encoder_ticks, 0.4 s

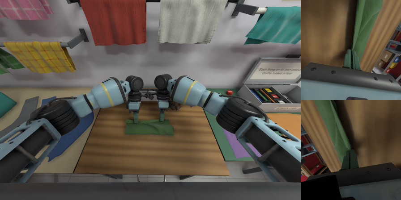R joints 96 11 -79 64 90 -104 -35, 495 -65 815, -46 0 -89, 89 -3 -46, 1. L joints 95 14 -78 68 90 -104 -36, 486 78 813, -46 0 -89, -89 1 46, 2. Torso joints 406. Base. Head 0 48. Camera 192 0 1309, 67 0 -74, 0 -100 0
3141,2173,1152,2772,3076,865,1652,1,3128,2206,1158,2824,3071,862,1639,2,406,0,0,2048,2047,2595

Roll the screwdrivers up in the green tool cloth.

3135,2158,1149,2734,3074,864,1629,2,3123,2196,1155,2795,3071,860,1621,4,406,0,0,2048,2047,2595
